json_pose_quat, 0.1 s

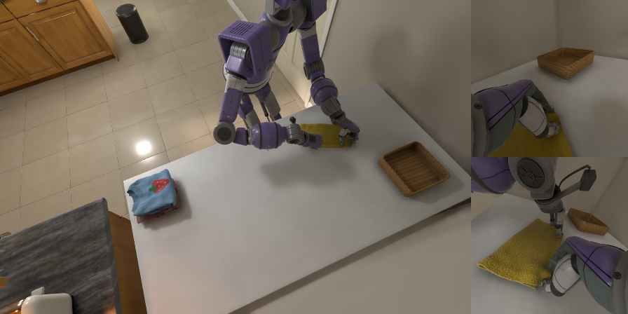R 385 -121 815, -13 21 -97, 80 60 2, 12, tips 16 28 123, 16 67 124, 6 43 72, -10 41 64. L 521 -9 816, 28 -31 -91, -77 -64 -2, 13, tips 17 -27 124, 16 -66 124, 6 -43 72, -10 -40 65. Base. Camera 565 -756 1833, -37 30 -88, 75 66 -9
{"right": {"position": [0.385, -0.121, 0.815], "rotation": [0.105, -0.440, -0.889, -0.066], "gripper": 0.012, "thumb": [0.016, 0.028, 0.123], "index": [0.016, 0.067, 0.124], "middle": [0.006, 0.043, 0.072], "ring": [-0.010, 0.041, 0.064]}, "left": {"position": [0.521, -0.009, 0.816], "rotation": [0.082, 0.882, -0.418, 0.200], "gripper": 0.013, "thumb": [0.017, -0.027, 0.124], "index": [0.016, -0.066, 0.124], "middle": [0.006, -0.043, 0.072], "ring": [-0.010, -0.040, 0.065]}, "base": [0.000, 0.000, 0.000]}

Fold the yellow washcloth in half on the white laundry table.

{"right": {"position": [0.387, -0.120, 0.813], "gripper": 0.000, "thumb": [0.018, 0.058, 0.112], "index": [0.020, 0.037, 0.112], "middle": [0.006, 0.043, 0.069], "ring": [-0.010, 0.041, 0.061]}, "left": {"position": [0.520, -0.009, 0.814], "rotation": [0.079, 0.882, -0.419, 0.199], "gripper": 0.000, "thumb": [0.019, -0.058, 0.112], "index": [0.020, -0.039, 0.113], "middle": [0.006, -0.043, 0.069], "ring": [-0.010, -0.040, 0.062]}}
